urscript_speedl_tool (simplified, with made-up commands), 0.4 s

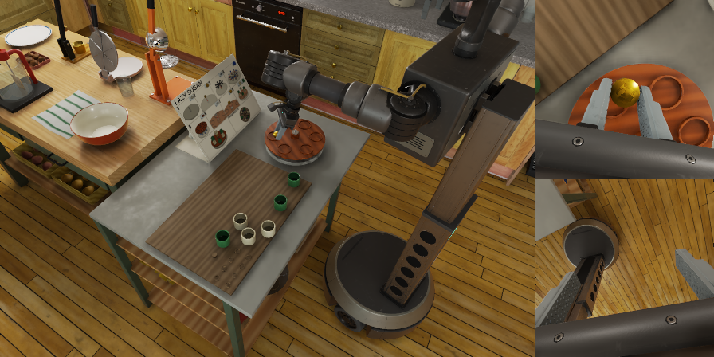R 635 638 1441, 0 100 0, 68 0 73, 110. L 42 1006 1141, -34 94 -5, -16 0 99, 30. Base. Camera 1138, 0 75 67, 100 0 0

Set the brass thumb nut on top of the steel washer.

right: speedl(in_tool([0.000, 0.000, 0.000, 0.00, 0.00, 0.00]), a=5)
right: rq_move(0)
left: speedl(in_tool([-0.158, 0.112, -0.065, 0.02, 0.00, -0.05]), a=5)
left: rq_move(199)
set_base([0.000, 0.000, 0.000])
